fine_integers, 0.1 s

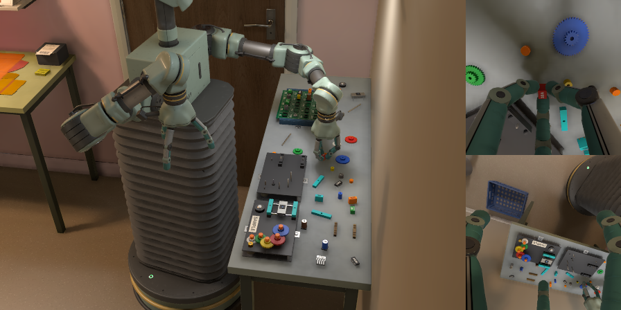R 285 -444 320, 0 0 -100, 0 100 0, 142, tips 0 -82 147, 71 41 147, -71 41 147. L 573 22 43, 0 1 -100, 98 19 0, 11, tips 0 12 147, 12 -8 147, -12 -7 146. Base. Camera 905 -1489 1164, -33 74 -59, 92 38 -4
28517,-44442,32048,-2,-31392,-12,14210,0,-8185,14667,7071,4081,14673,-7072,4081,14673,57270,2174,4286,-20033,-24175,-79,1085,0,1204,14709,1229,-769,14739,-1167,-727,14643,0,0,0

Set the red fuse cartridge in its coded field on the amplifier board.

28514,-44454,32046,-1,-31381,5,14210,0,-8180,14669,7068,4079,14675,-7068,4079,14675,56672,3331,5381,-22147,-22405,-145,0,0,729,14481,689,-298,14473,-750,-445,14417,-2,-4,0
